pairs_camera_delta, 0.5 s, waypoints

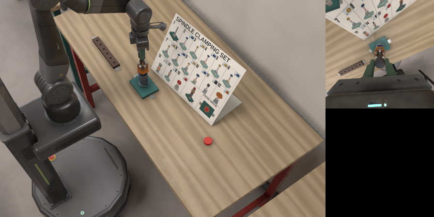R -87 -230 1550, -1 55 84, 18 82 -54, 29. Base. Camera 2249, 0 -55 -83

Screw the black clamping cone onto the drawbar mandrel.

position x=+2 y=+9 z=+15 rotation rx=+0.0 ry=+0.0 rz=+0.0 grip=-11 | base forward=+0 left=+0 turn_left=+0.0
